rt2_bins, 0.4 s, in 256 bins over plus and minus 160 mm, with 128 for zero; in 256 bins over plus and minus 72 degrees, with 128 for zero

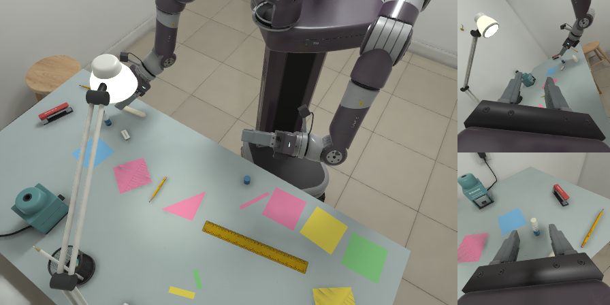R 0 -700 104, 24 -83 -50, -96 -27 0, 61. L 332 -328 239, -38 -92 3, -61 22 -76, 47. Camera 784 -468 895, -53 11 -84, 20 98 0

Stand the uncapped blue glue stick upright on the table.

1 128 128 128 128 128 128 89 128 128 128 128 128 128 128
